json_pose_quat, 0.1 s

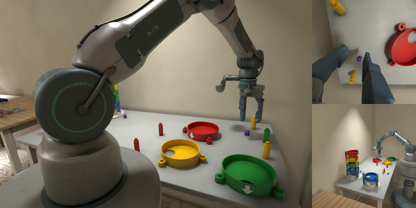R 617 -325 103, 0 1 -100, 26 96 1, 42. Base. Camera -180 -296 397, 86 43 -28, 43 -90 -6
{"arm": {"position": [0.617, -0.325, 0.103], "rotation": [0.000, -0.133, -0.991, -0.004], "gripper": 0.042}, "base": [0.000, 0.000, 0.000]}

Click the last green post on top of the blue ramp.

{"base": [0.000, -0.039, 0.000]}
